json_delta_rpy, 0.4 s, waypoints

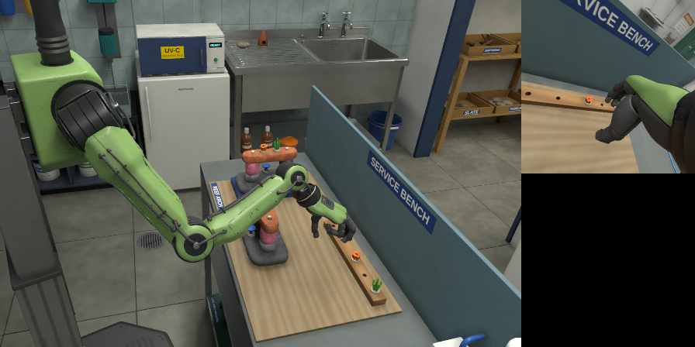R 590 -386 1006, 8 -3 -100, 74 -67 8, 61, tips 15 9 125, 23 85 125, 6 85 125, -10 40 66. Base. Camera -60 -1029 1767, 46 71 -54, 85 -52 4

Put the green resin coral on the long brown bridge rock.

{"arm": {"position": {"x": 60.4, "y": -142.2, "z": -42.7}, "rotation": {"roll": -4.6, "pitch": 2.1, "yaw": -0.8}, "thumb": {"thumb_x": 0.0, "thumb_y": -0.4, "thumb_z": 0.0}, "index": {"index_x": 0.0, "index_y": 0.2, "index_z": 0.0}, "middle": {"middle_x": 0.0, "middle_y": -0.2, "middle_z": 0.0}, "ring": {"ring_x": -0.1, "ring_y": 0.5, "ring_z": -0.3}}}
